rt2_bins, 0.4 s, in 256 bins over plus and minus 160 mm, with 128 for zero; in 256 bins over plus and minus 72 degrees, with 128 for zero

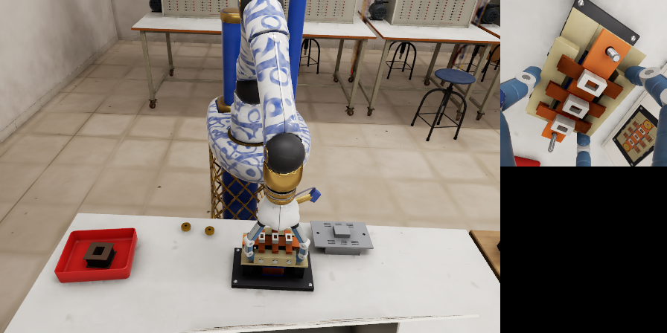R 523 -35 101, -1 0 -100, 97 -22 -1, 100, tips 0 -58 147, 51 29 146, -51 29 147. Base. Camera 1026 -203 703, -79 16 -59, 18 98 3

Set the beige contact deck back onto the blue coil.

0 128 128 108 128 128 128 102 128 123 130 135 132 132 121 132 132 128 128 128
